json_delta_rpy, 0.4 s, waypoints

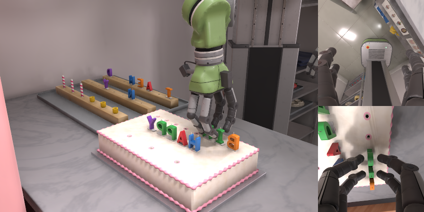R 633 -287 102, 1 11 -99, -67 74 8, 24, tips 18 -20 147, 18 20 146, -18 19 147, -18 -19 147. L 378 87 159, 0 0 -100, 0 -100 0, 126, tips 18 74 147, 18 -74 147, -18 -74 147, -18 74 147. Base. Camera 1308 -376 414, -93 -5 -36, -4 100 -1

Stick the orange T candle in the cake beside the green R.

{"right": {"position": {"x": -59.1, "y": -22.6, "z": 30.0}, "rotation": {"roll": 0.0, "pitch": -0.1, "yaw": 0.0}, "thumb": {"thumb_x": 0.0, "thumb_y": 0.0, "thumb_z": 0.1}, "index": {"index_x": 0.0, "index_y": 0.5, "index_z": 0.0}, "middle": {"middle_x": 0.0, "middle_y": 0.1, "middle_z": 0.2}, "ring": {"ring_x": 0.0, "ring_y": -0.1, "ring_z": 0.2}}, "left": {"position": {"x": -0.8, "y": -0.1, "z": 0.4}, "rotation": {"roll": 0.0, "pitch": -0.1, "yaw": 0.0}}, "base": {"forward": 0.2, "left": 0.1, "turn_left": 0.0}}
